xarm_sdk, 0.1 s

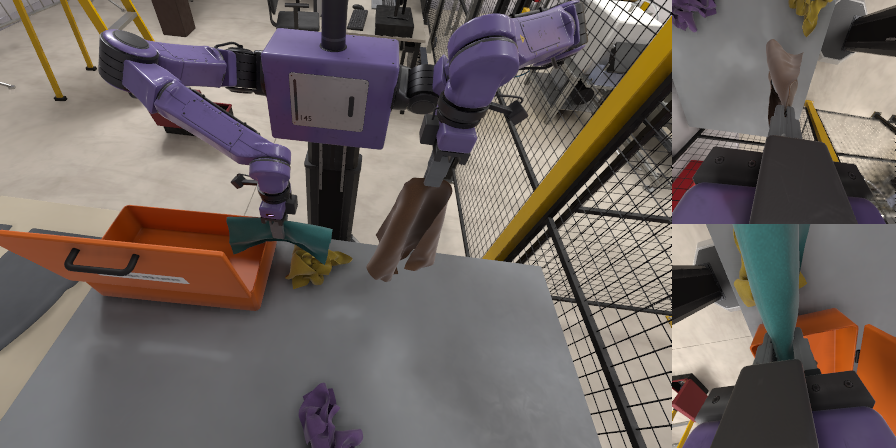R 421 -77 1041, 0 0 -100, 100 -1 0, 27. L 444 233 1282, 0 0 -100, -100 1 0, 2. Base. Camera 875 90 1657, -62 -4 -78, -12 99 4
right.set_servo_cartesian([421.0, -76.6, 1041.5, -179.9, 0.2, 89.2])
right.set_gripper_position(243)
left.set_servo_cartesian([443.7, 232.9, 1282.0, 179.9, -0.2, -90.7])
left.set_gripper_position(23)
base.move(0.0, 0.0, 0.0)

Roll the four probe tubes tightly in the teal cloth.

right.set_servo_cartesian([421.0, -76.3, 1042.3, -180.0, 0.2, 89.2])
right.set_gripper_position(191)
left.set_servo_cartesian([443.5, 233.4, 1282.1, 179.9, -0.3, -90.7])
left.set_gripper_position(0)
base.move(1.0, 0.0, 1.0)
